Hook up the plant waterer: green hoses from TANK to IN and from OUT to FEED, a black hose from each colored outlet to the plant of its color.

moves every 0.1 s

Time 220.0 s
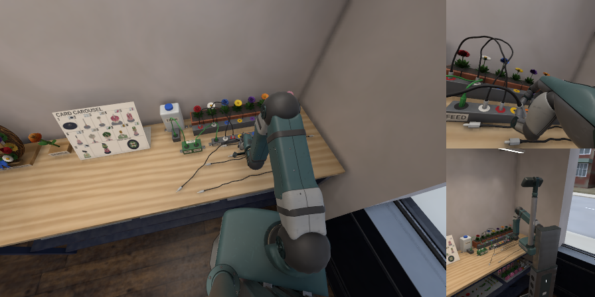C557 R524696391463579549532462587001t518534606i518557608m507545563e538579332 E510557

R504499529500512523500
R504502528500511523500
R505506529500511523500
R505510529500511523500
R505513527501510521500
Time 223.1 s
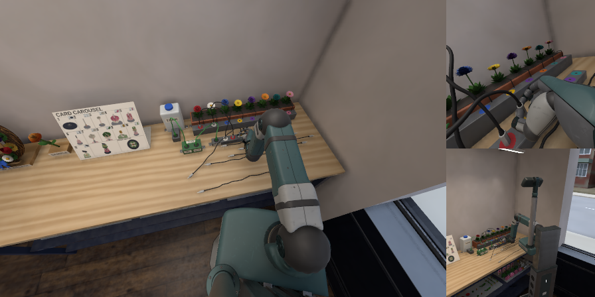C557 R526705414439547564570494571001t516535605i520557608m507545563e541600338 E510557

R500498500
hold
hold
R500500500498501502500
R500502500495502505500
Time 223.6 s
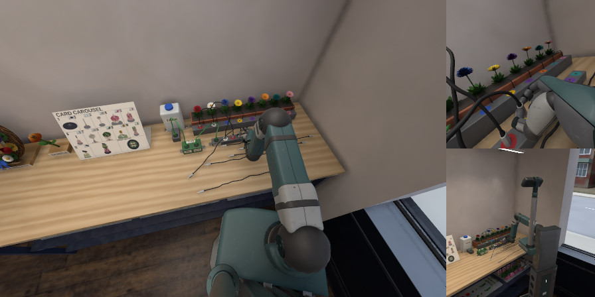C557 R526705414438546563570496571001t516535605i520557608m507545563e541599338 E510557

R499502500494502506500
R499503500495502506500
R500505500497502504500
R500507500
R500507500
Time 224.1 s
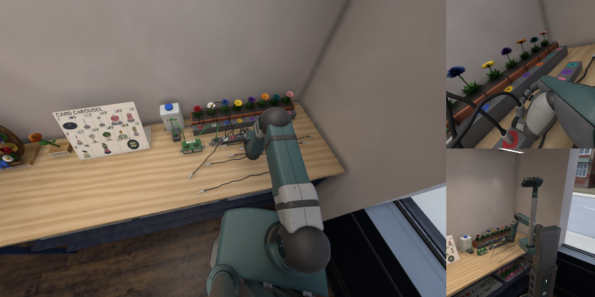C557 R526707414436546562572507569001t516535605i520557608m507545563e541599338 E510557

R500507499
R500507499
R500508499
hold
hold
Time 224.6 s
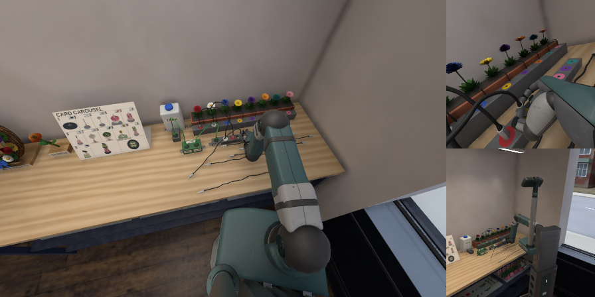C557 R526710414436546562572507569001t517535605i520557608m507545563e541602339 E510557

R500503500499500500500
hold
hold
hold
R499504499t504518490i503482488
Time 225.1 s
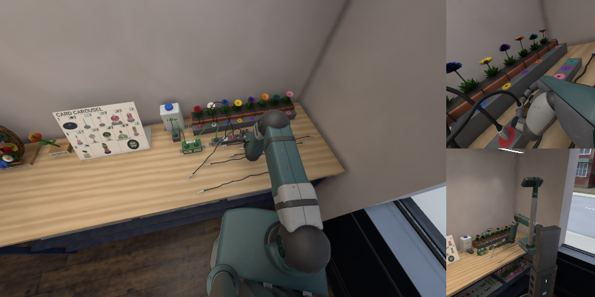C557 R526710414437546562572507569001t517535605i520557608m507545563e541602339 E510557

R499506499
R499508498
R499510497
R499513496
R499514496
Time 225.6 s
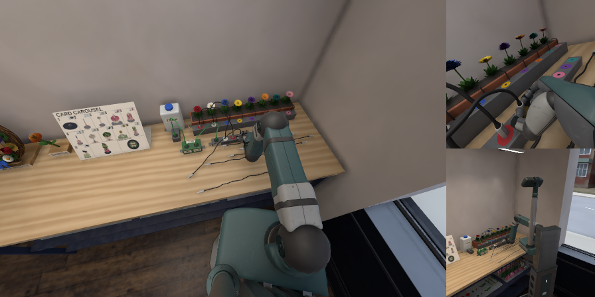C557 R526712414436545562572507569000t518536604i518557608m507545563e541604339 E510557

R499511497499500500500
hold
hold
R500506497
R500503498t501513494i503486491
R500500498t500504498i501495497
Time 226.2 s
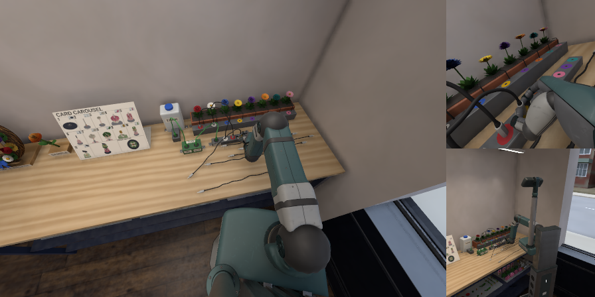C557 R526712414437546562572507569000t518536604i518557608m507545563e541604339 E510557

R500498498t500499500i500501500
Rt501497501i500502500
R500499500t501495500i500503499
R500499500t500492502i499506499m500499505
Rt499496501i499506499m500498507
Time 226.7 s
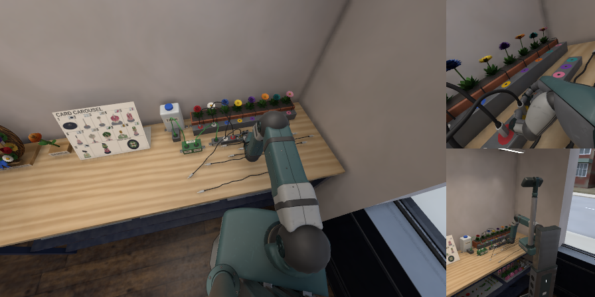C557 R526712414436546562572507569008t519530605i518563608m507544564e541603339 E510557

R502497497i499503500m500499509
R505494494500501500500
R509491491500502500500m500501504
R513488486500502500500t500500501
R518486477500503500500
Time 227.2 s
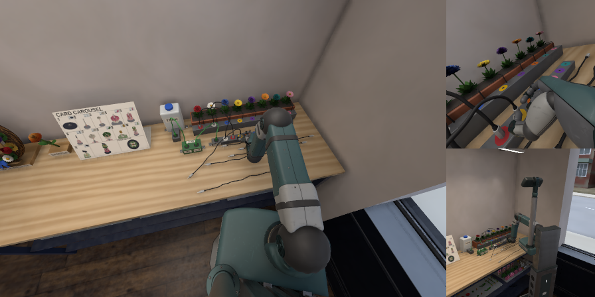C557 R530708409438546563574507567011t518528606i517566608m507544573e543598338 E510557

R523485469500504500500
R526487463500505500500
R526491461500505500500m500500501
R523495464500505500500
R518496471501504500500
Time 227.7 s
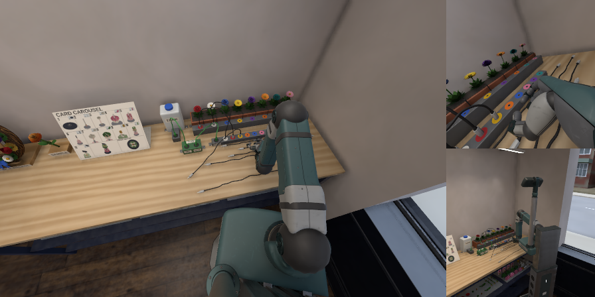C557 R543702390444547568580507560011t518528607i517566608m507544574e550590336 E510557

R510498484
R503500495500501500500
hold
hold
B499500499
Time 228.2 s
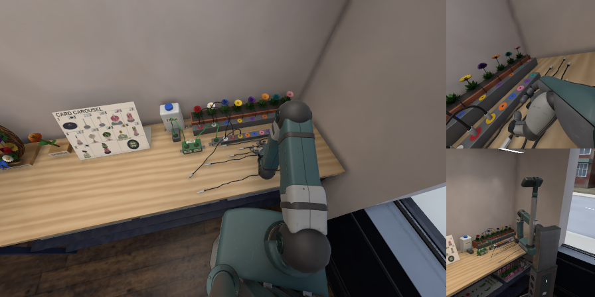C557 R546701386445546570581507559011t518528607i517566608m507544574e552590336 E510557

B495500495
B486500487
B475501477
B465501468
R501499498 B456501462
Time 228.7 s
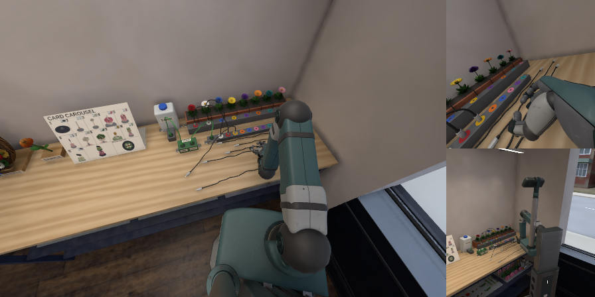C557 R546701386445546570581507559011t518528607i517566608m507544574e552590336 E510557

B449502455
B443503448
R501499500 B438503446
B434503444
B433504441
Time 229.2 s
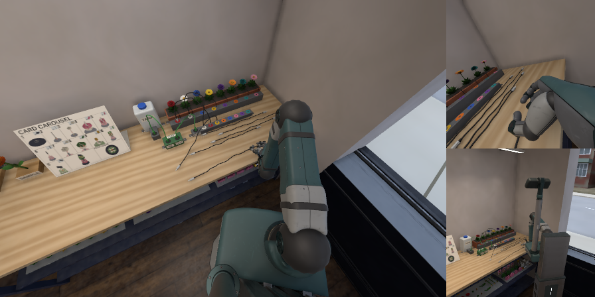C557 R546701386446546570581507558011t518528607i517566608m507544574e552590336 E510557

B434504441
B436503444
B440503448
B444503450
B451502457
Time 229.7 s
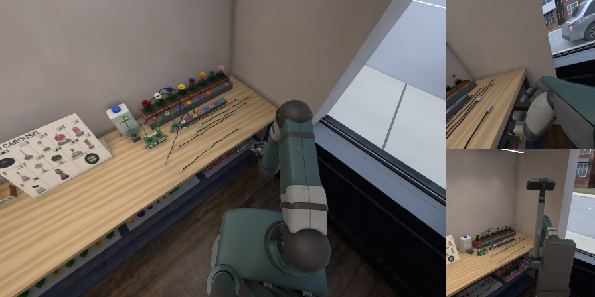C557 R546701386446546570581507558011t518528607i517566608m507544574e552590336 E510557

B459502465
R499501501 B468501472
B477501480
B487501489
R499501501 B498501494
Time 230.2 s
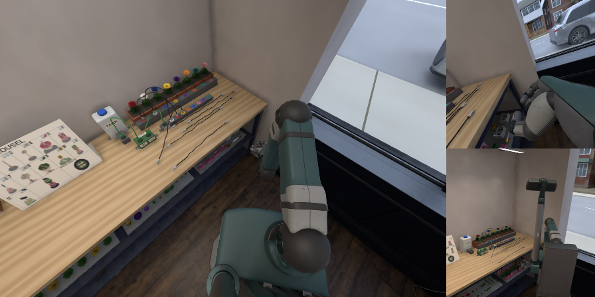C557 R546701387445546570581507558011t518528607i517566608m507544574e552590337 E510557

R499501501 B511501488
B523500472
R502501502 B534499454
B543498442
B551497434
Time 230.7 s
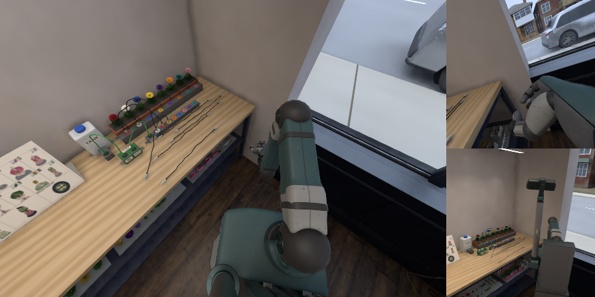C557 R546701386446546570581507558011t518528607i517566608m507544574e552590336 E510557

R501501501 B555497429
B557496427
R501500499 B557496427
B554496432
B547497441
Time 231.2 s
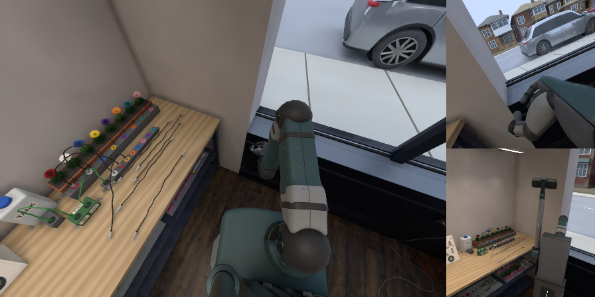C557 R546702386446546570581507558011t518528607i517566608m507544574e552590335 E510557

R500499499 B538498452
B528498466
B516499480
R499499499 B506499496
B504499508
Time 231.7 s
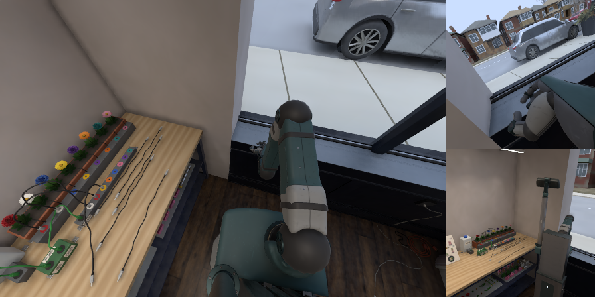C557 R546702386445546570581507558011t518528607i517566608m507544574e552590335 E510557

R499499499 B509499518
B515499527
R500501502 B520500536
R499500500 B525500545
R499500499500500500500 B529501553
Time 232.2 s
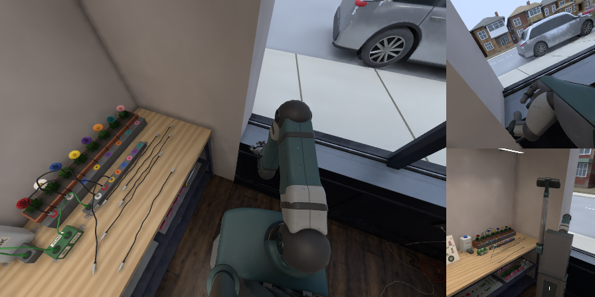C557 R546701386445546570581507559011t518528607i517566608m507544574e550590338 E510557

R499501501 B533501560
B537502566
B540502572
B543503576
B544503579
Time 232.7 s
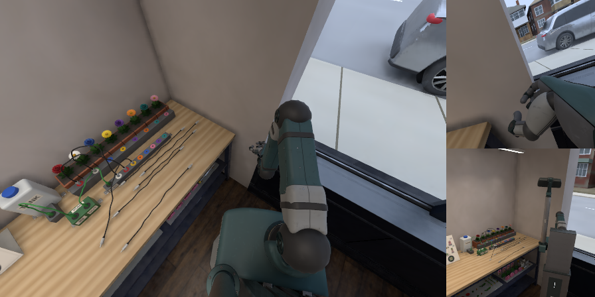C557 R545701386445546570581507559011t518528607i517566608m507544574e549590339 E510557

R499500500500500500500 B546503581
B546504583
B546504583
B546504580
B545504576
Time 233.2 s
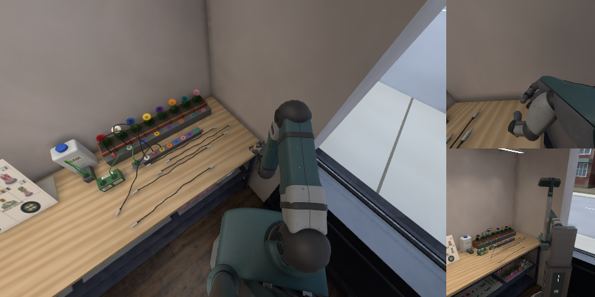C557 R545701386445546570581507559011t518528607i517566608m507544574e552590336 E510557

B542503573
B539503567
R500499499 B537503562
B533503556
R501500500 B529502548
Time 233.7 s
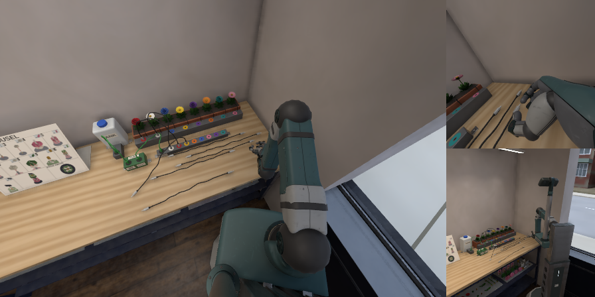C557 R545701386445546570581507559011t518528607i517566608m507544574e552590336 E510557

B524502539
B519501531
B514501523
B509501514
R501500499 B503501507
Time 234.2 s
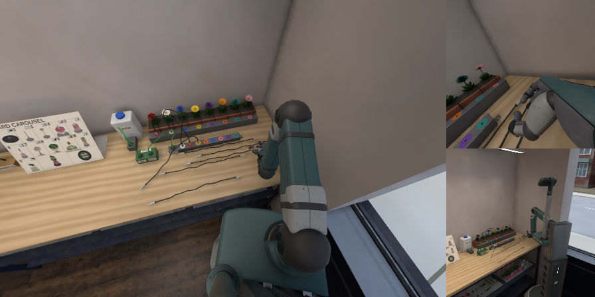C557 R546701386445546570581507559011t518528607i517566608m507544574e552590336 E510557

hold
R501499499
hold
hold
hold
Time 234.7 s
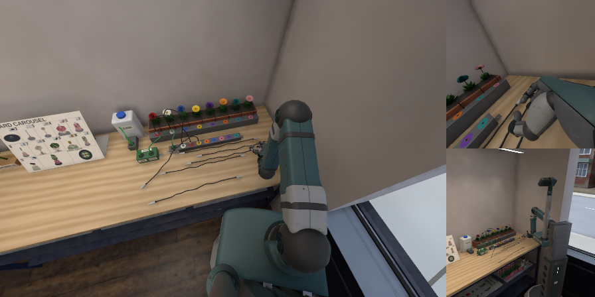C557 R546701386445546570581507558011t518528607i517566608m507544574e552590336 E510557

hold
R490495497499497498500i500499500 B500500500
R479489493498494496500
R466482489497490495500
R456478486496487493500
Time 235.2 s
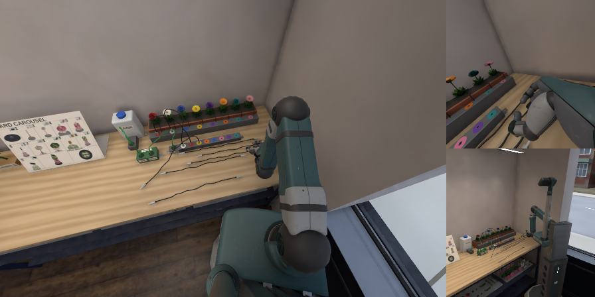C557 R537697383442551563576505565011t518528607i517565608m507544574e547583334 E510557

R450475485496485492500
R447473484497483491500
R446474483497482491500
R445476483497482491500
R443480483497481491500
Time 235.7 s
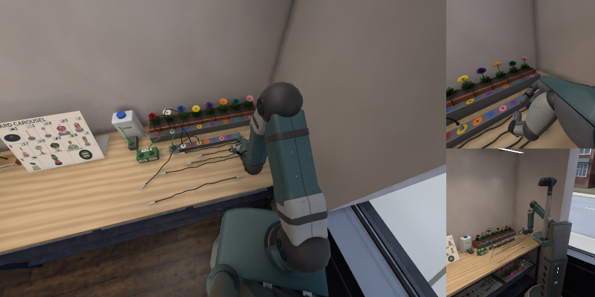C557 R510684373436565540552499585011t518528607i517565608m507544574e531565322 E510557

R442484482498481491500
R440490481498480491500
R439495481499480490500
R439499482499480490500
R440502481499480490500
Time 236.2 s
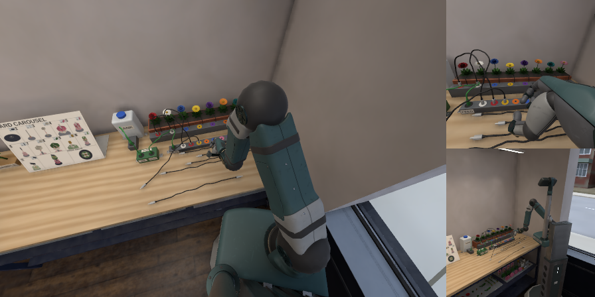C557 R478680363439578514517495598011t518528607i517565608m507544574e517556310 E510557

R439502481500480490500
R439502481501480491500
R439502480501481491500
R439502480501481491500
R439502481502481491500
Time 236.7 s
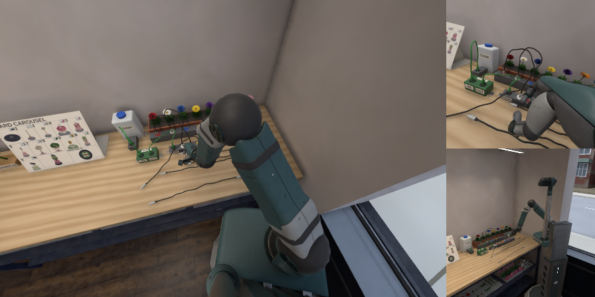C557 R447682352453588495479494598011t518528607i517565608m507544574e504557301 E510557

R439503481502481491500
R440504481502482492500
R441506480502483492500
R442513481502484492500
R446523483503485493500
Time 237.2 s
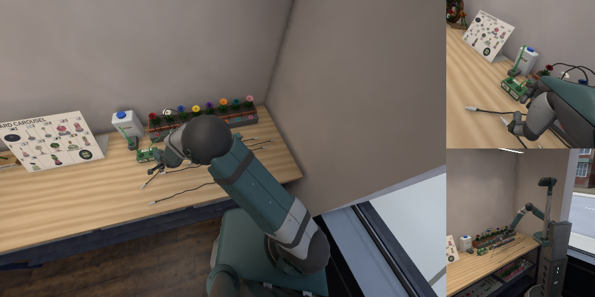C557 R416686341472595486447497585011t518528607i517565608m507544574e490566296 E510557

R453534485503487494500
R460543487502489495500
R468546489502491497500
R474545491502493498500
R481535494501495498500
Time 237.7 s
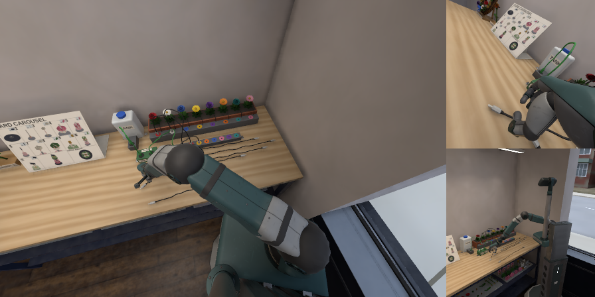C557 R396707334484598485430500572011t518528607i517565608m507544574e477590295 E510557

R488525496501497499500
R494513499
R499504500
hold
R501500500500500500500
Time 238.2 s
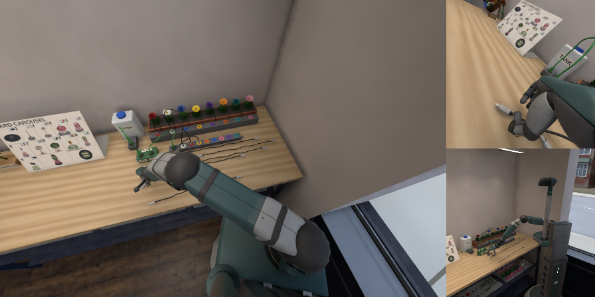C557 R392714333486598485428500570011t518528607i517565608m507544574e474598295 E510557

hold
R500501500
R496508496501498500500
R493516493501496499500
R494519494501497499500
R496517496501498499500t500505500i501495500
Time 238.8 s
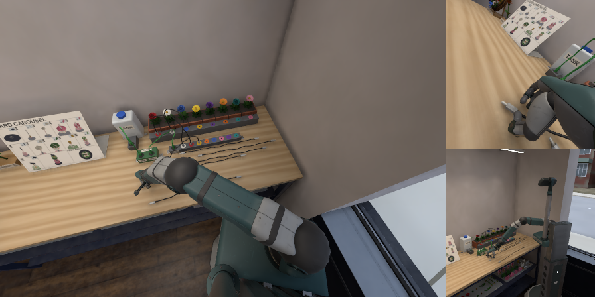C557 R390720331488598486426500567011t518528607i517565608m507544574e473604294 E510557

R498513497
R499509498i501495500
R500505499i501495500
R500502500t500501500i500495500
R500501500500500500500t500498499i500499499m500500499
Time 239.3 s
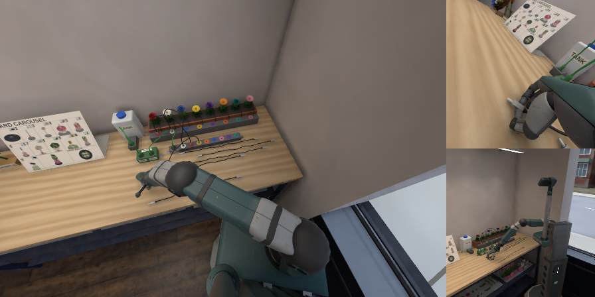C557 R389724331488598486425500566003t518533607i519558608m507544574e472608294 E510557

Rt500499499m500500497
R501501500t500502499i500498499
Rm500500497
Rm500500497
R500501500500501501500
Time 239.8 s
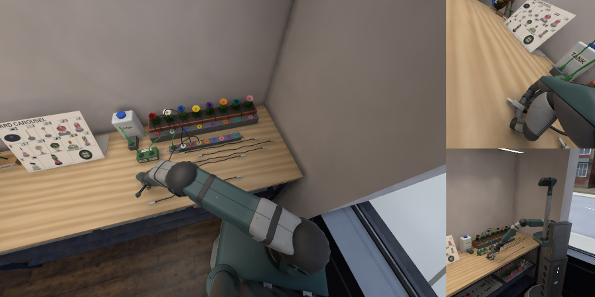C557 R389724331488598486425500566003t518533606i518558608m507544570e472608294 E510557

R501502501496508507500m500500498
R502502502493516513500
R502502503491519517500
R502503503490519518500
R502503503489518518500
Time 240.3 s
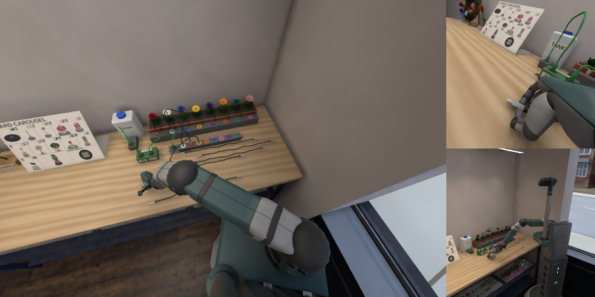C557 R389724332461590481445495583002t518534605i518559608m507544568e473608295 E510557

R501504503488517518500
R501504503488516519500
R502504503489514518500
R502503502492509511500
hold
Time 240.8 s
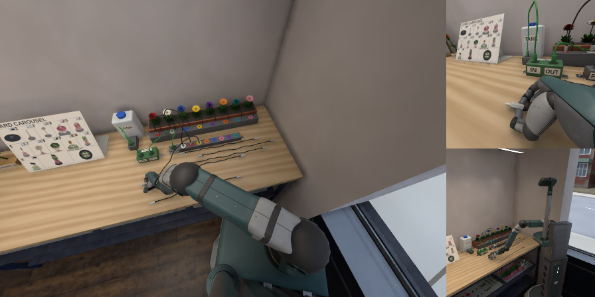C557 R388724333432570479470499595002t518534606i518558608m507544568e473613296 E510557

hold
hold
Rt500503499i501496499
R501501500t500507497i501492496
R501496500t501512494i502487493m500500499
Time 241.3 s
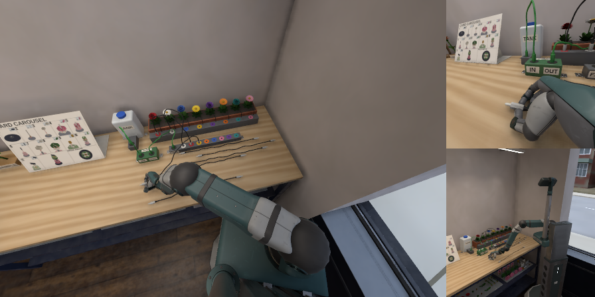C557 R389724333431570479470500596002t518534606i518558608m507544568e473613296 E510557

R500488501500500500500t502515493i503485492m500500497
R501476503502500500500t502515492
R504467505503499499500t502513493i498489493m500500497
R507457509505498498500t502511495i500491495m500501498
R510449513507497497500m500501498
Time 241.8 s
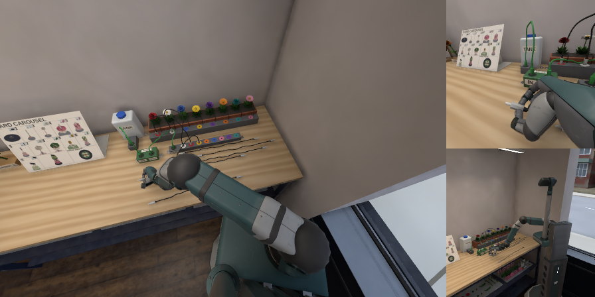C557 R391709335433572481469496595001t517534606i519556607m507544564e475599296 E510557

R512445516509497496500t502512494i502489494
R514446518510497495500t502514493i503487493
R518451523513496494500t502515492i503486492
R523458529516495492500
R527470534519494489500
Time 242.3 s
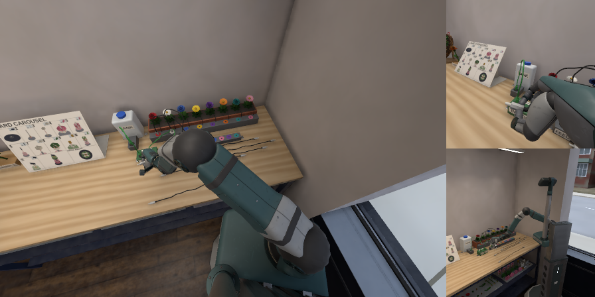C557 R400682348442581494461478589001t517534607i519556608m507545563e486575298 E510557

R529481538521493488500
R530489540521494487500
R530494540521494487500
R530496539521494486500
R531496539520494485500
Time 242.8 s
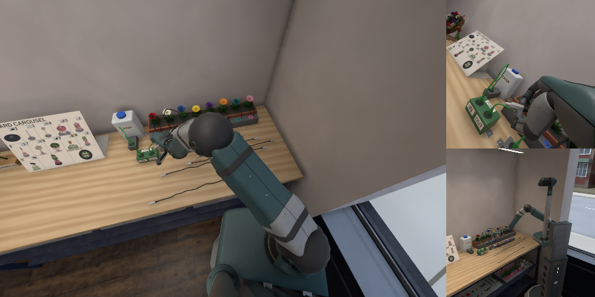C557 R417676370462590523443458570001t517534607i519556608m507545563e494571304 E510557

R531496539520495485500
R530496538520495484500
R530497538519495483500
R530496538519495483500
R530496538518495483500
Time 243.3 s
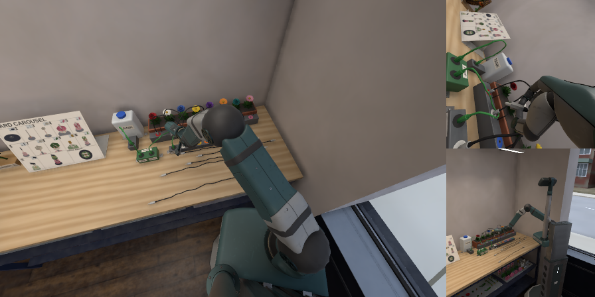C557 R434674392486583553423457547001t517534607i519556608m507545563e501572311 E510557

R531496538518496482500
R530498538518496482500
R530501537517496481500
R529510538516496481500
R528521538515497481500
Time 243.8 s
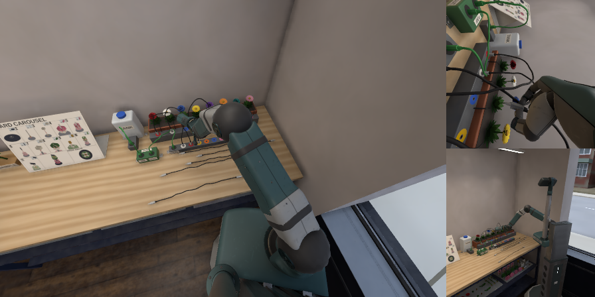C557 R451674414507563577407475528001t517534606i519556608m507545563e506578319 E510557

R523533534513497484500
R518542528511498488500
R513540520508499491500
R508532514505499493500
R506522509503499496500
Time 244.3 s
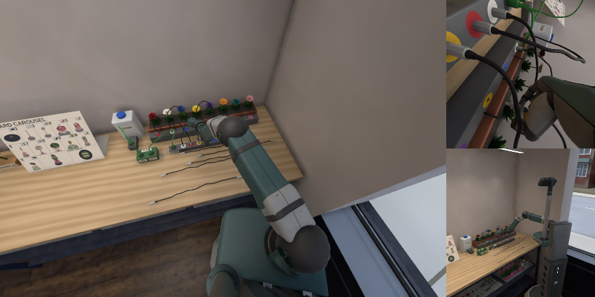C557 R460693428516546587403492522001t517534606i519556608m507545563e507600328 E510557

R504515505502500498500
R502507503501500499500
hold
hold
hold
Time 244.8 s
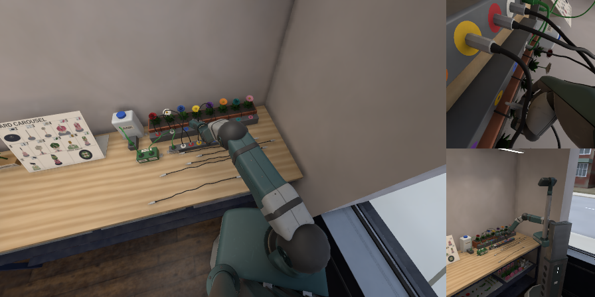C557 R461697430517544588403494522001t517534606i519556608m507545563e508604329 E510557

hold
hold
hold
hold
R499503499503501504500t502517490i503485490
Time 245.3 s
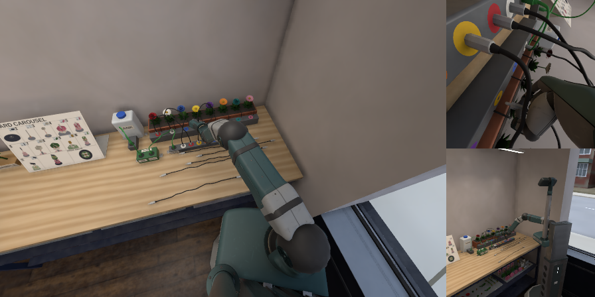C557 R461696430517544588403494522001t517534606i519556608m507545563e508604329 E510557

R499506498506501508500t503518490i504484490
R499508499505501506500
R500508500
R500507500
R501507500500500500500
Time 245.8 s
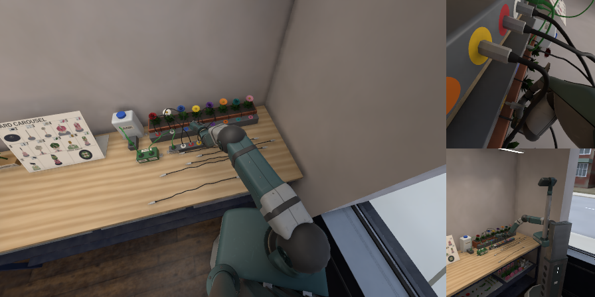C557 R460700430515540590404485522001t517534606i519556607m507545563e507610329 E510557

R501508499
R501509499
R501508499
hold
hold
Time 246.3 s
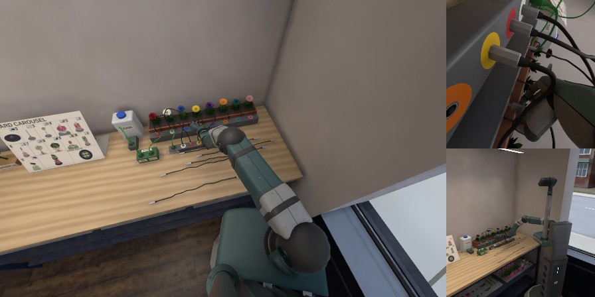C557 R460702430515540591404485522001t515534606i519556607m507545563e507613330 E510557

hold
hold
hold
hold
R502504501
